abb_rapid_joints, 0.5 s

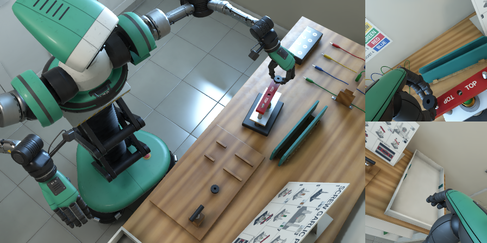R joints 8 116 29 115 104 -72 37, 457 -299 1168, 0 0 -100, 100 0 0, 96, tips 15 -12 123, 21 106 124, 4 106 125, -13 107 122, -28 104 102. L joints 70 90 -42 97 75 -75 27, 500 523 1062, 1 0 -100, -94 -35 -1, 21, tips 15 -27 124, 24 -64 125, 6 -62 125, -10 -43 56, -22 -42 51. Torso joints 222. Base. Camera 935 -289 2223, -39 32 -86, 65 76 -2
T_ROB_R: MoveAbsJ [8.3,115.8,28.9,114.7,104.4,-71.8,36.6], vmax, fine, tool0;
T_ROB_R: g_MoveTo 96.0;
T_ROB_R: Set_thumb [15.0,-12.0,123.1];
T_ROB_R: Set_index [21.1,105.6,124.2];
T_ROB_R: Set_middle [4.0,106.3,125.3];
T_ROB_R: Set_ring [-12.5,106.7,121.6];
T_ROB_R: Set_little [-28.1,104.4,102.2];
T_ROB_L: MoveAbsJ [69.9,89.6,-42.0,97.0,75.2,-75.3,27.3], vmax, fine, tool0;
T_ROB_L: g_MoveTo 21.3;
T_ROB_L: Set_thumb [15.1,-26.6,124.1];
T_ROB_L: Set_index [23.6,-63.6,125.3];
T_ROB_L: Set_middle [6.2,-62.2,125.1];
T_ROB_L: Set_ring [-9.9,-43.1,56.2];
T_ROB_L: Set_little [-21.8,-41.8,51.1];
Set_torso [222.0];
Set_base [0.0,0.0,0.0];

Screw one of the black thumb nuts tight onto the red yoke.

T_ROB_L: MoveAbsJ [69.7,90.1,-42.1,97.5,75.4,-74.9,27.6], vmax, fine, tool0;
T_ROB_L: g_MoveTo 6.4;
T_ROB_L: Set_thumb [16.3,-39.9,121.0];
T_ROB_L: Set_index [22.6,-57.0,123.4];
T_ROB_L: Set_middle [5.6,-56.2,123.3];
T_ROB_L: Set_ring [-10.0,-43.3,56.1];
T_ROB_L: Set_little [-21.5,-41.8,51.1];
Set_base [0.0,0.1,0.0];
